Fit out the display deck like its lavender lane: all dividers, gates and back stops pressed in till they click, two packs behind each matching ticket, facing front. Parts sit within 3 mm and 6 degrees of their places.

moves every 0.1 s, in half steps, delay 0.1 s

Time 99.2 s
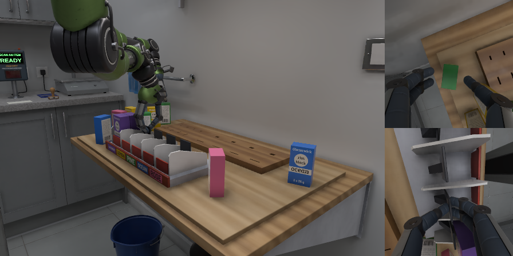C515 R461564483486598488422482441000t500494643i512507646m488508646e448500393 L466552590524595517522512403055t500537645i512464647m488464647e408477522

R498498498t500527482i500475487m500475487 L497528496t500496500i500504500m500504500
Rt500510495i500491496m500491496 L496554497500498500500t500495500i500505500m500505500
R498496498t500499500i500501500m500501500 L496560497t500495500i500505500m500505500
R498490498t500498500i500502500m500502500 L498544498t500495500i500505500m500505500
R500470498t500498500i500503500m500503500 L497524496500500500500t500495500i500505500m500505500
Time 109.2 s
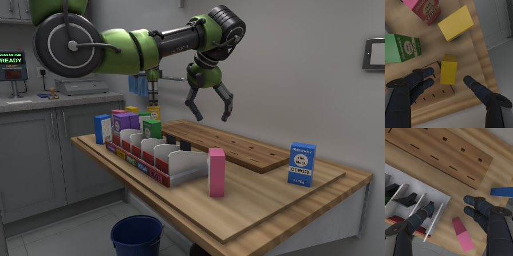C515 R513544442521595523594488468055t500463646i512536647m488536647e445501378 L457552561500600500486500599055t500537646i512464647m488464646e397497483

L500502498t500495500i500505500m500504500
L500522498500502500500m500505500
L500540498t500495500i500505500m500505500
L499544496t500494500i500506500m500505500
L500536498t500494500i500506500m500505500
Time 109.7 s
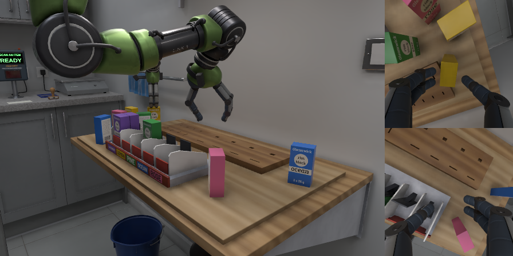C515 R513544442521595523594488468055t500463646i512536647m488536647e445501378 L457556560500600500486500599047t500532646i512468647m488468647e397497483

L498520498t500494500i500506500m500505500
Lt500494500i500506500m500505500
L498500498t500494500i500506500m500505500
Lt500494500i500506500m500505500
Lt500500499i500501499m500501500
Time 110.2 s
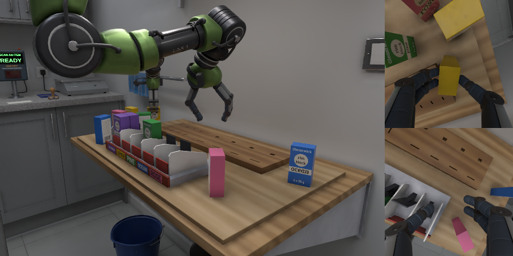C515 R513544442521595523594488468055t500463646i512536647m488536647e445501378 L457561560500600500486500599031t500524646i512476647m488475647e397497484

Lt500494498i500504498m500503499
Lt500490496i500507497m500506498
Lt500487496i500510498m500508498
Li500510498
L498494498m500508498
L498478498i500510497
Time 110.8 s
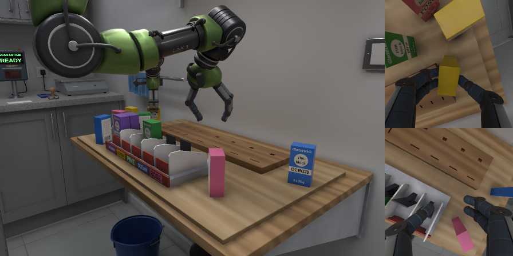C515 R513544442521595523594488468055t500463646i512536647m488536647e445501378 L457561560500600500486500599028t500522645i512477647m488476647e397497484

L500462498
L500458498
L501462496500502498500
L504464487501506494500
L509460475505512489500
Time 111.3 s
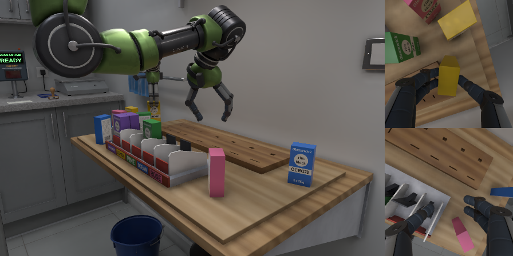C515 R513544442521595523594488468055t500463646i512536647m488536647e445501378 L457554560501600500487500599028t500522645i512477647m488476647e397498483

L522450449506520483500
L533438425507526479500
L541432400509532477500
L539430384509534477500
L530436373506536481500
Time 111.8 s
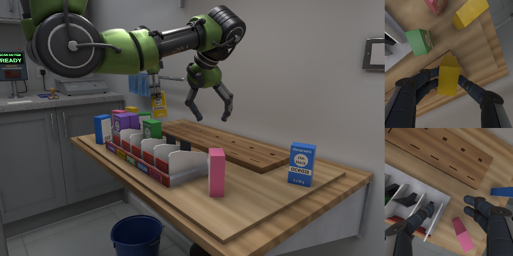C515 R513544442521595523594488468055t500463646i512536647m488536647e445501378 L464542545515599505505495600028t500522645i512477647m488476647e389500474

L515440367503536490500
L496444363502542502500
L482446359504546512500
L471448357504550518500
L465452355505550520500
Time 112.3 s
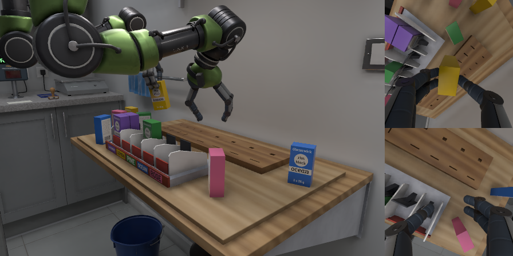C515 R513544442521595523594488468055t500463646i512536647m488536647e445501378 L466528515518598503535491593028t500522645i512477647m488476647e375501465

L462460364503550520500
L463470374502546518500
L466486392500540516500
L468504409498536512500
L473522429497530510500
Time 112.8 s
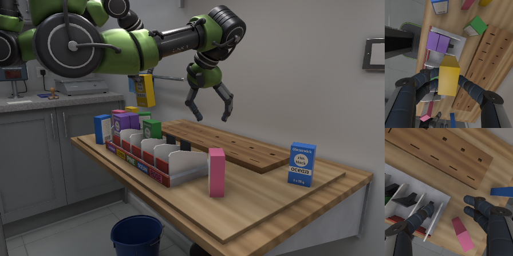C515 R513544442521595523594488468055t500463646i512536647m488536647e445501378 L458521487505600502566495575028t500522645i512477647m488476647e364500465

L477534447497526508500
L483546466499520506500
L489552481499512504500
L495554491
L497548496
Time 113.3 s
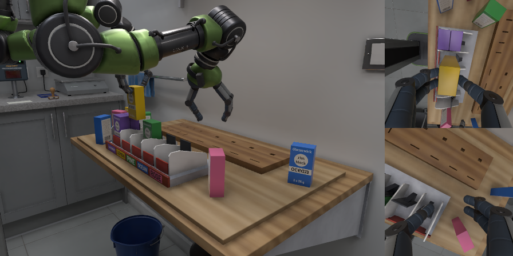C515 R513544442521595523594488468055t500463646i512536647m488536647e445501378 L454531477500600500578500563028t500522645i512477647m488476647e358498467

L498532498
hold
L498504498
hold
hold
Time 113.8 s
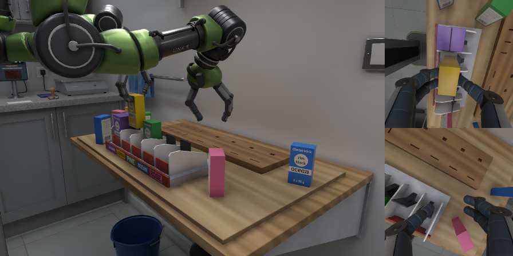C515 R513544442521595523594488468055t500463646i512536647m488536647e445501378 L454536477500600500578500563028t500522645i512477647m488476647e356498467

L502516502498500502500
L505536505499500504500
L509558509
L509566509t500490497m500509497
L509566509
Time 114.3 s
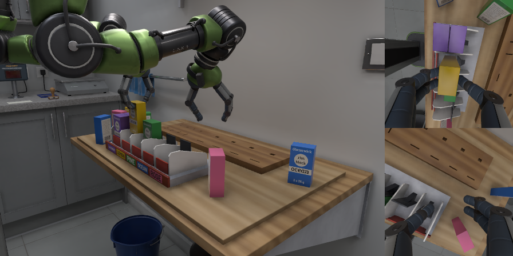C515 R513544442521595523594488468055t500463646i512536647m488536647e445501378 L455544478498600499578502563028t500522645i512477647m488476647e357498466

L507558507
L505542505
L504526503
L502516502
L500512500
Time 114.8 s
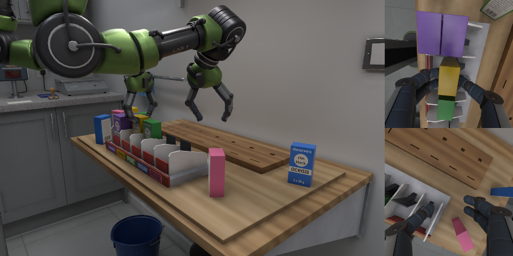C515 R513544442521595523594488468055t500463646i512536647m488536647e445501378 L457554480498600499578502563028t500522645i512477647m488477646e358498466

L498508498
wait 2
Lt500493498i500508498m500506498
L498500498t500497499i500503499m500502499
Lt500501500i500499500m500499500
L498496498t500502500i500498500m500498500
L498478498t500503500i500497500m500497500
L496456503498498500500t500504500i500496500m500496500
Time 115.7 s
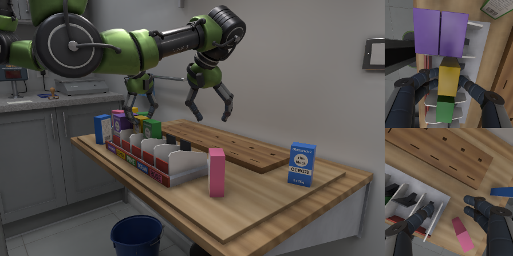C515 R513544442521595523594488468055t500463646i512536647m488536647e445501378 L457555480498600499578502563032t500524645i512475647m488475646e358498466

L488446528498482500500t500512500i500489500m500488500
L476450562500464502500t500520500i500482500m500481501
L463464600502450502500t500519500i500482500m500482501
L454478627504442501500m500489500
L448490640506438499500
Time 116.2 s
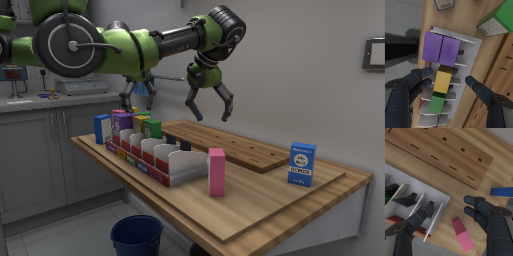C515 R513544442521595523594488468055t500463646i512536647m488536647e445501378 L454546489498600498566503575068t500543646i512458647m488457647e359499463

L445496646506438497500
L443500647508438497500
L445502648508440497500
L445502646508440497500
L445502648508442497500
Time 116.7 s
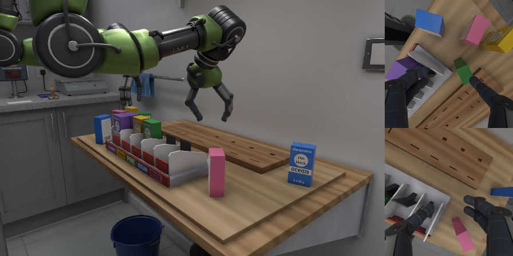C515 R513544442521595523594488468055t500463646i512536647m488536647e445501378 L442545522500600501523499597078t500548645i512453647m488453647e366499458

L445502646507444495500
L445502648507446495500
L443502647505448493500
L443502649505450493500
L443502647505452493500
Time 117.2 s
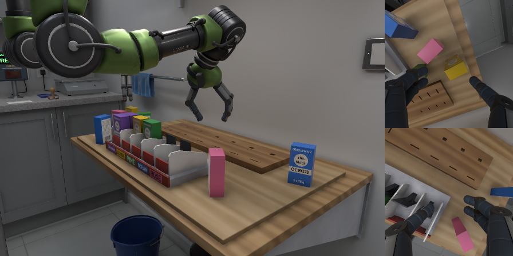C515 R513544442521595523594488468055t500463646i512536647m488536647e445501378 L430545555503600505480496598078t500548645i512453647m488453647e380501467

L445502646503454494500
L445502646503456492500
L444502644503458492500
L448506630503462492500
L456510611501466492500
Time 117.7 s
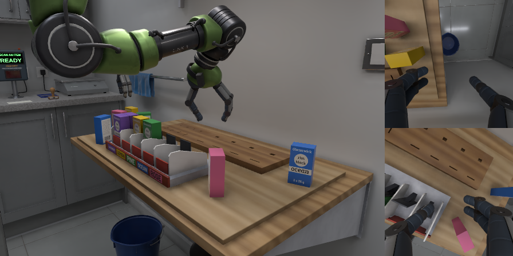C515 R513544442521595523594488468055t500463646i512536647m488536647e445501378 L418546588507599508447497585078t500548645i512453647m488453647e389497490

L468518577501474494500
L480524547501482496500
L490520519502490498500
hold
hold
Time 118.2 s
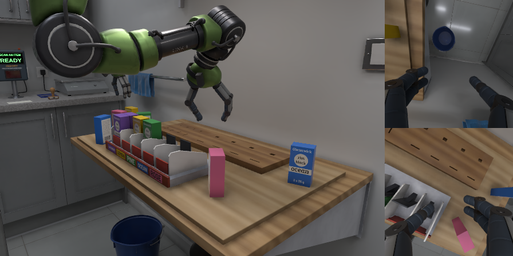C515 R513544442521595523594488468055t500463646i512536647m488536647e445501378 L411551606510599509432500573078t500548645i512453647m488453647e391492505

hold
hold
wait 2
L501496496
hold
hold
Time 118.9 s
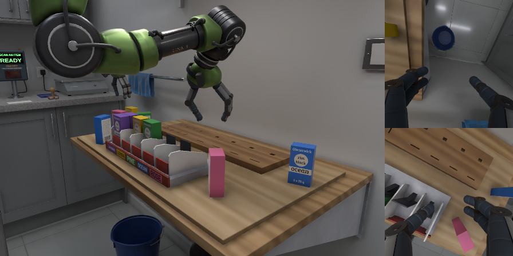C515 R513544442521595523594488468055t500463646i512536647m488536647e445501378 L411551606510599510431500573078t500548645i512453647m488453647e391492505

hold
hold
B499497500
B497487500
B494474500
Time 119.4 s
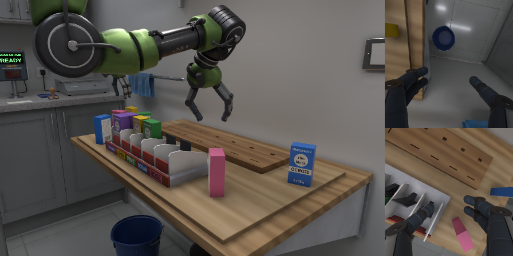C515 R513544442521595523594487468055t500463646i512536647m488536647e445501378 L412551605510599510431500573078t500548645i512453647m488453647e391492504

B491461499
B488451499
B486444499
B486441499
B486442499
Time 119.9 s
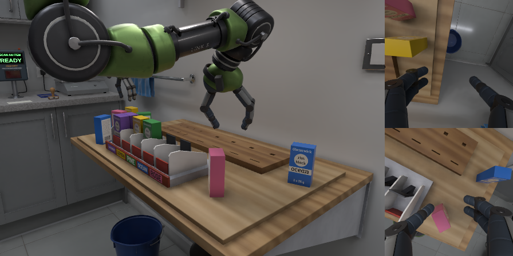C515 R524544417521595523594488467055t500463646i512536647m488536647e454501357 L423551581510599510432500573078t500548645i512453647m488453647e401492483

B487447500
B489455500
B492465499
B495478499
B498491500
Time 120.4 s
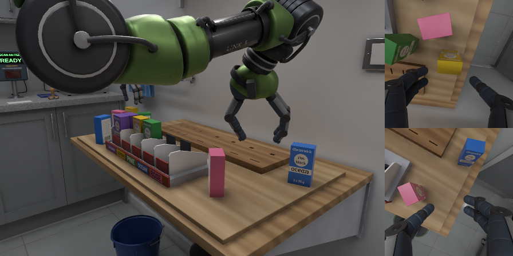C515 R535544394521595523594488467055t500463646i512536647m488536647e466501332 L434550557510599510432499573078t500548645i512453647m488453647e413492459

hold
hold
hold
hold
hold
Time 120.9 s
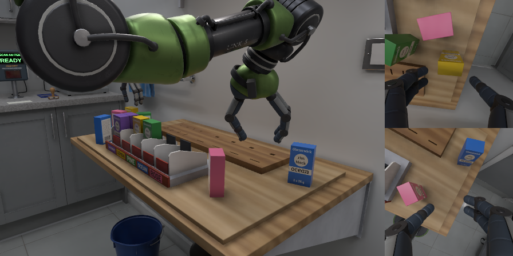C515 R534544395521595523594487467055t500463646i512536647m488536647e467501330 L434552558510599509432500573078t500548645i512453647m488453647e414492457

hold
hold
hold
hold
L490504503t500499500
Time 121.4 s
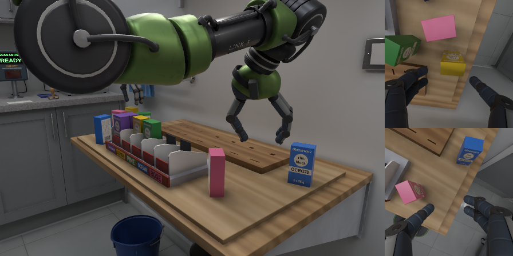C515 R535544393521595523594488467055t500463646i512536647m488536647e467501330 L434551557510599510432500573078t500548645i512453647m488453647e414492457

L484508502t500495500i500503500m500503500
L484522500t500499500i500500499m500501500
L492538497500500500500i500501500
L497542496
L500536498
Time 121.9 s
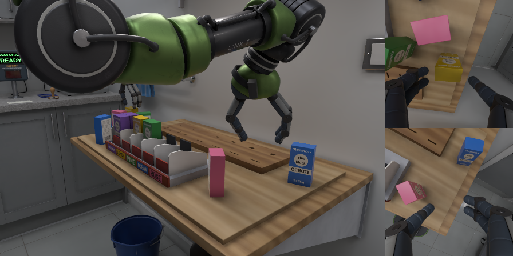C515 R535544393521595523594488467055t500463646i512536647m488536647e467501330 L432556558510599509432500573075t500546645i512454647m488454647e413492457

L500522498
hold
hold
hold
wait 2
R479502513500492500500 Lt500495500i500505500m500505500
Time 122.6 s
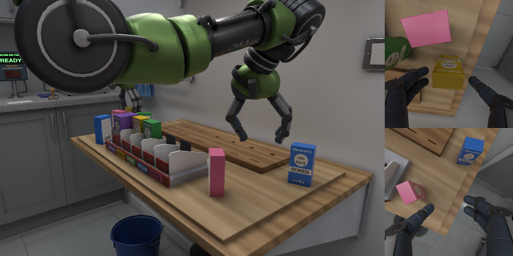C515 R535544394521595523594488467055t500463646i512536647m488536647e467501330 L432560558510599510432500573075t500547645i512454647m488454647e413491458

R459504530500484500500 L500500498
R432508551500474500500 Lt500495500i500505500m500505500
R416510563500468500500 Lt500495500i500505500m500505500
R414514566500466500500 Lt500495500i500505500m500505500
R423518558498468502500 Lt500495500i500505500m500505500
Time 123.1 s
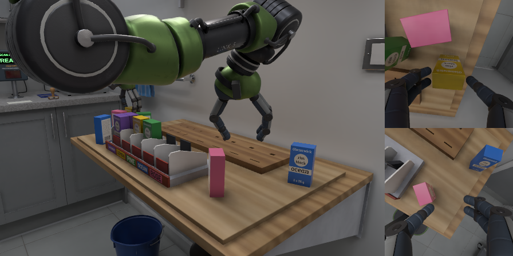C515 R525545402518595525597487480055t500463646i512536647m488536647e466501329 L432560558510599510432500573064t500541645i512460647m488460647e413491458

R447526541500476502500 Lt500495500i500505500m500505500
R469532522500484502500 L500498498t500495500i500505500m500505500
R487524506 Lt500495500i500505500m500505500
Lt500498500i500502500m500501500
R498502498500498500500 Lt500494499i500504499m500504499
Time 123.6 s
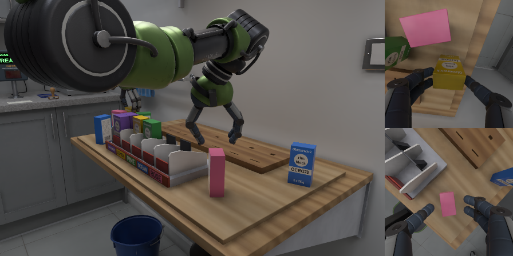C515 R513551411513595527599488497055t500463646i512536647m488536647e467501330 L432560558510599509432500573053t500535646i512465647m488465647e413491458

L500494498t500490498i500508499m500507499
R500500498 L500478498t500488497i500509498m500508498
L501458496i500510498m500509498
L504438481504500499500t500489498m500510498
L507426465510502499500
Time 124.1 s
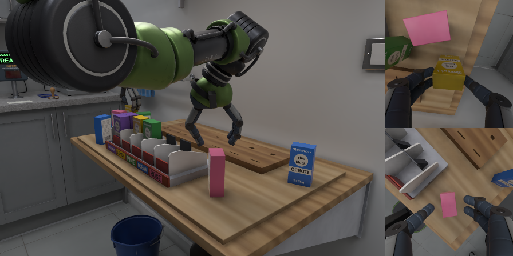C515 R513551411512596527599488498055t500463646i512536647m488536647e467501330 L432557558510599510432500573050t500533645i512466647m488466646e413491458

L515410442516502498500m500509499
L520396423520504497500
R499498496 L524394406518504498500
L524400392514502496500
L525420380504500497500
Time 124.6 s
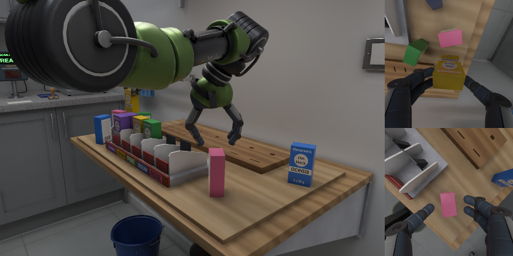C515 R513551411512596527599488498055t500463646i512536647m488536647e467501330 L436537546512597521433492574050t500533645i512466647m488466646e410498441

L523438368496500499500
L522458360490500499500
L520470356486502498500
L519478354482502498500
L519484354480504501500
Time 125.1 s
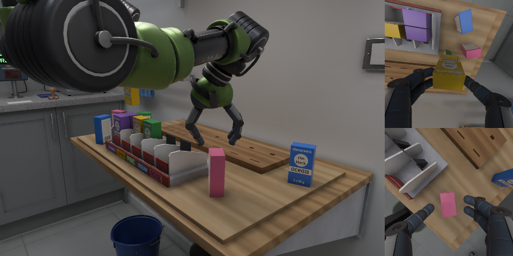C515 R513551411512596527599488498055t500463646i512536647m488536647e468501330 L441524517513597519433494574050t500533645i512466647m488466647e404501423

L519488352478504501500
L517494355480506501500
L515506367482506502500
L511518384486506504500
L508540410499506504500
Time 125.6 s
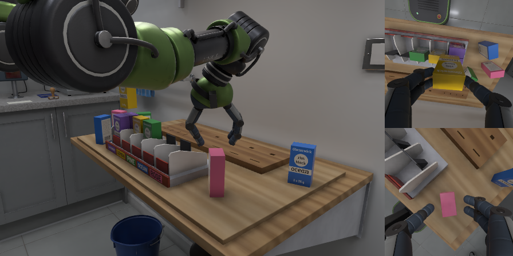C515 R513551411512596527599488498055t500463646i512536647m488536647e468501330 L445522484513599505436504577050t500533645i512466647m488466647e394500411

L504558437509504507500
L501562464513502506500
L500554482513502504500
L501532494
L499514496
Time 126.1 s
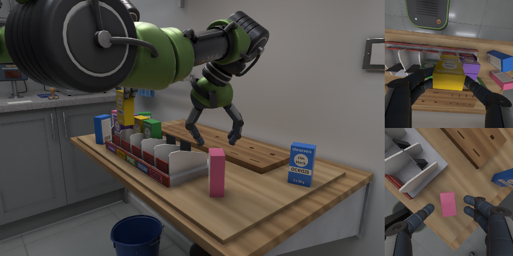C515 R513551411512596527599488498055t500463646i512536647m488536647e468501330 L446533471509599510438498578050t500533645i512466647m488466647e382498406

hold
hold
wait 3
R499498496
hold
hold
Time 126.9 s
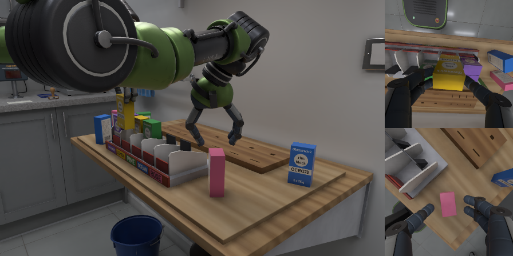C515 R513551411512596527599488498055t500463646i512536647m488536647e468501330 L447535471509599511438497579050t500533645i512466647m488466647e381498406

hold
L509514507
L518532516502500498500
L520548516
L513554510
L506560503
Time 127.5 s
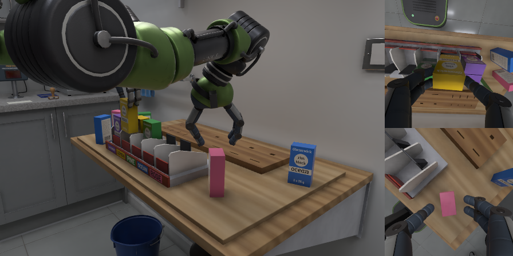C515 R513551410512596527599488498055t500463646i512536647m488536647e468501330 L449540473509599511438497579050t500533645i512466647m488466647e383498407

L502562500
L497554496
L497540496
L497526496
L498518498
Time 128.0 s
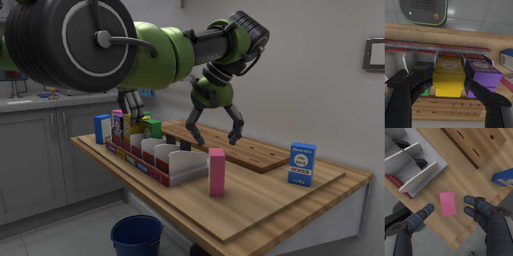C515 R513551410512596527599488498055t500463646i512536647m488536647e468501330 L450552473510599511438497579050t500533645i512466647m488466647e383498407

hold
hold
hold
R500530498502500502500t500505500i500495500m500495500 Lt500495499i500505499m500505499
R502556498 Lt500499500i500501500m500500501
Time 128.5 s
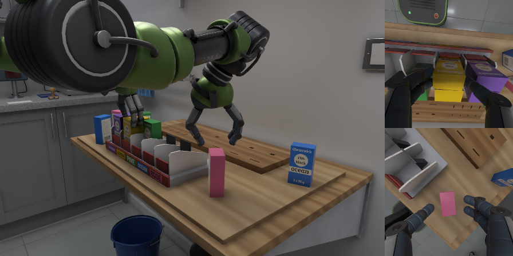C515 R513551410512595527599488498055t500463646i512536647m488536647e468501330 L450554473510599512438497579050t500534645i512466646m488466646e383498407

R499564496t500505500i500495500m500495500 L498500498t500501500i500498500m500498500
R500548498t500505500i500495500m500495500 L498496498t500502500i500497500m500497500
R498526498t500505500i500495500m500495500 L498476498t500503500i500496500m500496500
R498510498t500505500i500495500m500495500 L498456498500494498500t500503500
Rt500506500i500495500m500495500 L499452504503472490500t500503500m500498500
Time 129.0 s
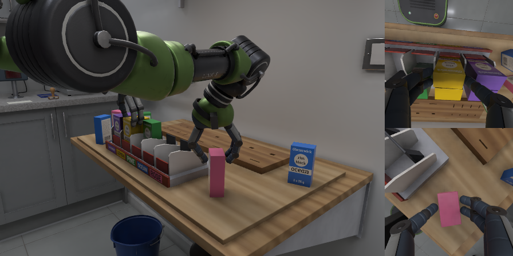C515 R514562410511595528599489498039t500472646i512528647m488528647e468501330 L450552473510599512438497578057t500537645i512463646m488462647e383498407

Rt500505500i500495500m500495500 L497460510503442477500
Rt500506500i500495500m500495500 L497468523501414464500
Rt500501500i500499500m500499500 L498470533500396454500
Rt500505498i500497499m500497499 L498472543497388448500
Rt500509497i500494498m500493498 L498476547493384446500
